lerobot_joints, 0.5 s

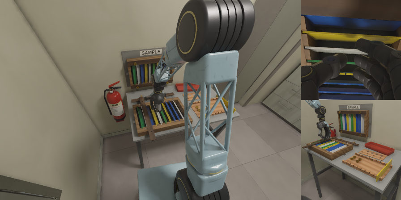R joints -7 21 -1 121 1 38 -2, 596 54 121, 0 0 -100, 99 12 1, 11, tips 0 -18 176, 30 16 178, 0 16 178, -30 16 178. Torso joints 487. Base. Camera 21 191 796, 71 -10 -70, -15 -99 0
{"j1.pos": -6.7, "j2.pos": 20.7, "j3.pos": -1.2, "j4.pos": 120.9, "j5.pos": 0.8, "j6.pos": 38.1, "j7.pos": -1.7, "grip.pos": 7, "thumb_x.pos": 0.0, "thumb_y.pos": -18.4, "thumb_z.pos": 175.6, "index_x.pos": 30.3, "index_y.pos": 16.4, "index_z.pos": 177.7, "middle_x.pos": 0.0, "middle_y.pos": 16.2, "middle_z.pos": 177.7, "ring_x.pos": -30.3, "ring_y.pos": 15.9, "ring_z.pos": 178.1, "t1.pos": 487.0, "forward.pos": 0.0, "left.pos": 0.0, "turn_left.pos": 0.0}

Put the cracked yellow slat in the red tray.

{"j1.pos": 7.6, "j2.pos": 21.6, "j3.pos": 9.5, "j4.pos": 120.0, "j5.pos": -5.2, "j6.pos": 38.6, "j7.pos": -50.1, "grip.pos": 7, "thumb_x.pos": 0.0, "thumb_y.pos": -17.9, "thumb_z.pos": 175.4, "index_x.pos": 30.3, "index_y.pos": 16.8, "index_z.pos": 177.9, "middle_x.pos": 0.0, "middle_y.pos": 16.7, "middle_z.pos": 177.9, "ring_x.pos": -30.3, "ring_y.pos": 16.2, "ring_z.pos": 178.1, "t1.pos": 487.0, "forward.pos": 0.0, "left.pos": 0.0, "turn_left.pos": 0.0}
